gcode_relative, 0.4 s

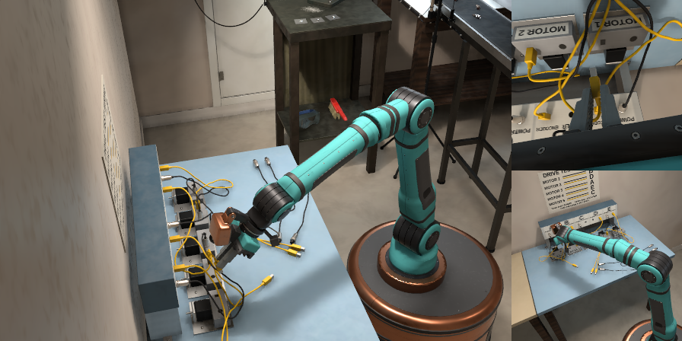R 857 256 150, 68 -2 -73, -3 100 -5, 12. Base. Camera 1071 1380 1283, -22 -77 -59, -95 31 -4

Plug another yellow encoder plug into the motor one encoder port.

G91 G1 X7.9 Y10.1 Z-44.7 A1.7 B-3.0 C-2.4 S0.5
